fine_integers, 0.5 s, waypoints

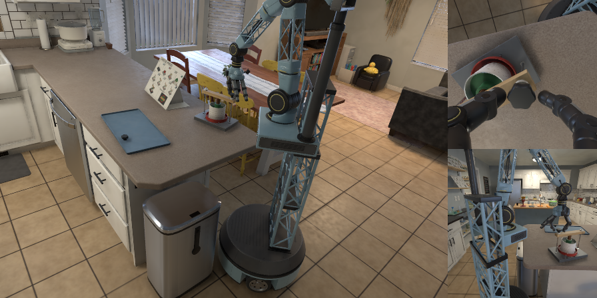R 350 -270 239, 1 -1 -100, -53 85 -1, 45, tips 0 -35 176, 30 124 157, 0 33 178, -30 124 157. Base. Camera 248 1515 923, 6 -85 -52, -99 -13 10
35044,-27017,23915,-8644,30141,-198,4523,0,-3547,17561,3034,12400,15743,0,3306,17790,-3035,12433,15715,0,0,0

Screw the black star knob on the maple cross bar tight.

35170,-27128,23994,-6510,30682,-211,1997,0,-2790,17494,3034,12386,15757,0,2537,17700,-3034,12408,15748,6,-5,-1
